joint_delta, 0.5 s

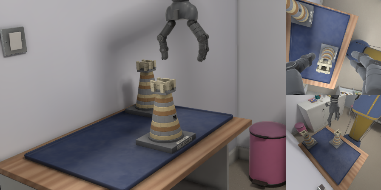R joints 124 35 -119 126 -68 17 -12, 614 -151 297, 0 -1 -100, -99 -16 0, 109, tips 0 -67 177, 15 65 178, -15 65 178. Torso joints 703. Base. Camera -23 945 515, 58 -77 -27, -81 -58 -7

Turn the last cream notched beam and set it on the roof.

R549565493535472530465501t500500499i500501500m500500499
